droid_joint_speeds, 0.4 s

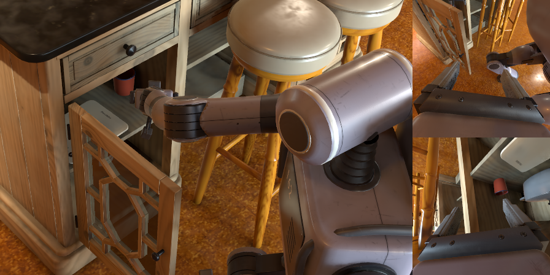R joints 92 -12 125 91 18 10 -103, 415 -598 168, 0 -80 -61, 100 1 -1, 94. L joints 10 26 -15 132 84 -91 132, 289 70 259, -10 -84 -53, -98 17 -9, 94. Torso joints 64. Camera 392 810 1403, -7 -71 -70, -100 1 8

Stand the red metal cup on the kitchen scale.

[0.00, 0.01, 0.01, -0.01, -0.03, 0.01, 0.02, 0.00, 0.00, 0.00, 0.00, 0.00, 0.00, 0.00, 0.00, 0.00, -0.016]
